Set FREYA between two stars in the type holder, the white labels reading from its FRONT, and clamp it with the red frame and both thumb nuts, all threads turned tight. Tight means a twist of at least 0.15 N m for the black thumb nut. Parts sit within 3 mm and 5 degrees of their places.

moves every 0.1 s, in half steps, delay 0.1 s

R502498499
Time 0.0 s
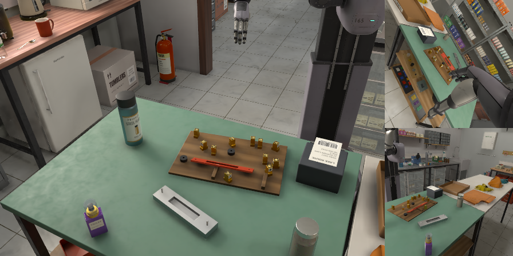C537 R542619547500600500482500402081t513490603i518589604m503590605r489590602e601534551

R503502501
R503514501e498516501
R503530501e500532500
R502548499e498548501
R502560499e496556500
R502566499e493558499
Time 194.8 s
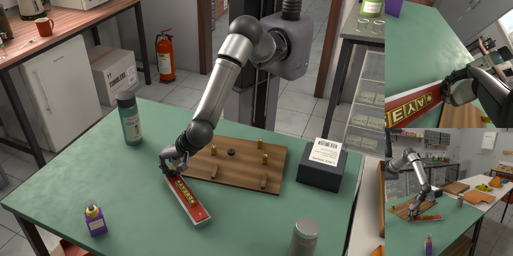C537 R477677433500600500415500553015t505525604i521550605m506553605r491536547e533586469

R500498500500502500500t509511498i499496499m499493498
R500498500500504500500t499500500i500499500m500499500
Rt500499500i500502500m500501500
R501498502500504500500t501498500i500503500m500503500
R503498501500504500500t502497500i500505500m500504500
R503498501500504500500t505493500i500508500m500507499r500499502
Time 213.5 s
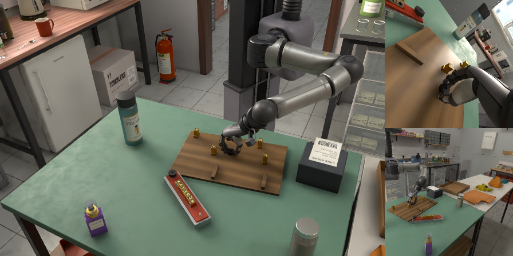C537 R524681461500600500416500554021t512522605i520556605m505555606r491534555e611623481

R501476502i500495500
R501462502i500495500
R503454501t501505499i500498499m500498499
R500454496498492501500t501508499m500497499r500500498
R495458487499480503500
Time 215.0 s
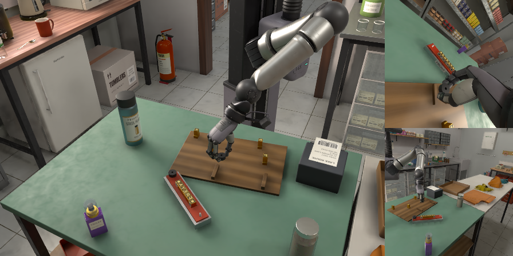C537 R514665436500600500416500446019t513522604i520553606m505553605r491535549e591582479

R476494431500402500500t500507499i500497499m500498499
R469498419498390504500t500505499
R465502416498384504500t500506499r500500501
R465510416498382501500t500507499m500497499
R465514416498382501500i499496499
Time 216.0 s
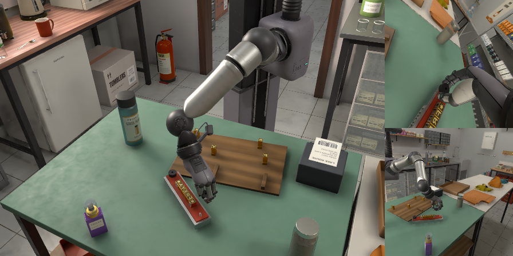C537 R501669403501600501554500416018t512523604i520553606m505554605r491535548e541592463

R483512459497442499500
R487508473497460499500
R494506485
R497506495498490501500
R502506499498498501500t500505499i500497499
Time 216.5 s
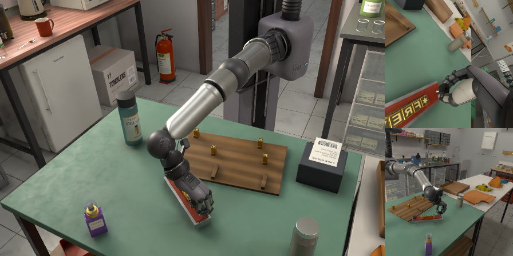C537 R498673396501600501580500440018t512523604i520553606m505554605r491535548e524612462

Rr500500501
hold
hold
Rm500498499r500500501
hold
hold
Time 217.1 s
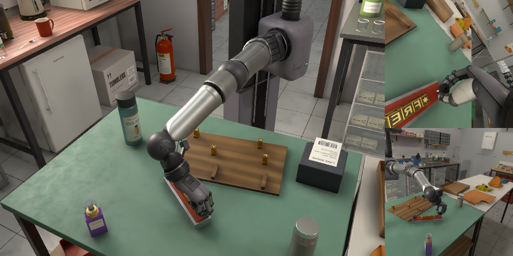C537 R498673395501600500580500440019t512522604i520553605m505553605r491535549e524614462

R504500502
hold
R504502502
hold
R502502503
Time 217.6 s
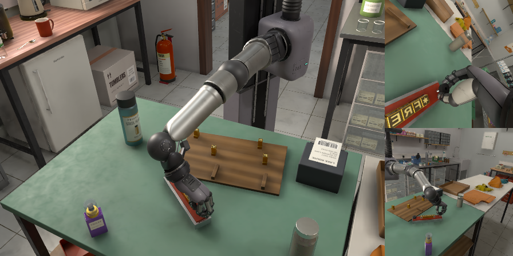C537 R498674395501600500580500440019t512522604i520553605m505554605r491535550e524613462

R502502503
R502502503
R502502503
R502502503
R501502502
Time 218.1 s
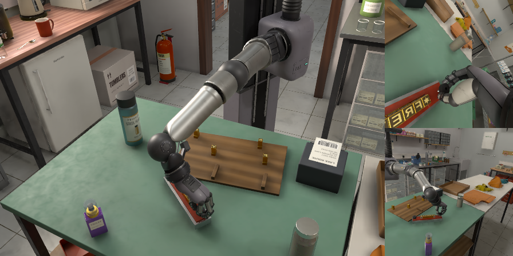C537 R498674396501600500580500440019t512522604i520553605m505554605r491535550e524614462

Rt502505499i499497499m500497499
hold
hold
hold
R502504503499502503500
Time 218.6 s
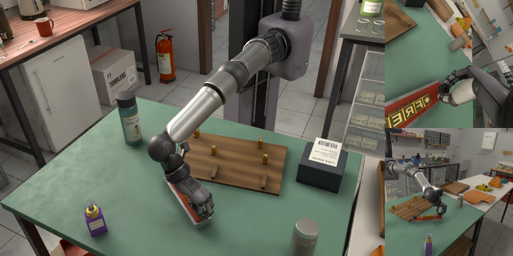C537 R498675395501600500580500440019t513522605i520553605m505553605r491535550e524614462

R503510505t500507498
R502508503499504503500
R502504503500508500500t500507499
R501502502500524500500t500507499r500500499
R503502501500546500500t500508498i500496499m500497499
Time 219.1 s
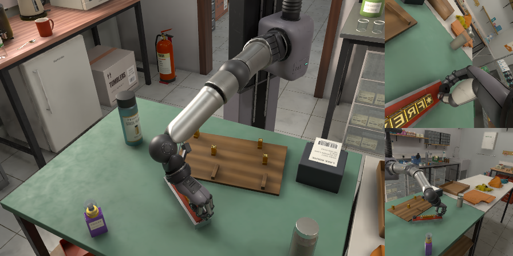C537 R498676396499600500579500438019t513522604i520553605m505553605r491535550e525613462

R503500501500584500500t501509498e567426491
R503500501500614500500r500501499
R501500502501636502500r500501498e609426492
R501500502501644502500
R501502502501640502500
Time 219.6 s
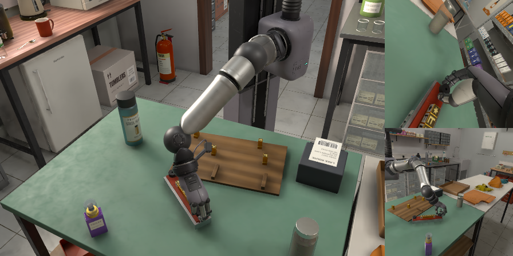C537 R498676395500600500531500405018t512522604i520552605m505553604r491536548e538599460

R501502502500632500500e618508487
R501500502500622500500
R501500502498612501500
R501500502498606501500e607608482
R501502502498604501500
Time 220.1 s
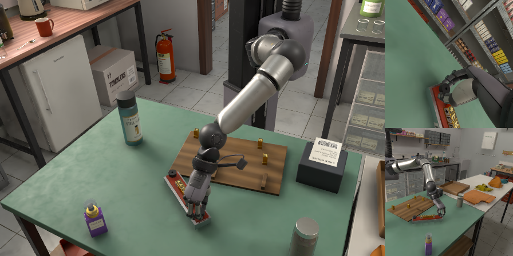C537 R498676396500600501441501419018t512523604i520553605m505554605r491536547e562600458

R503502501500608500500
R503502501500614500500
R501502502501624502500e462598487
R501502502501630502500
R501502502501618502500t503508498i499496499m500495498
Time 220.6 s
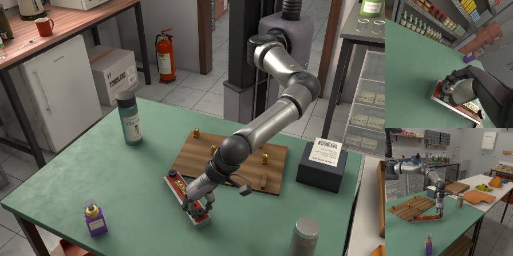C537 R498676395502600500401502485018t512523604i521553605m505554605r491536547e571624455

R501500502501594502500
R502500503500558500500
hold
hold
hold
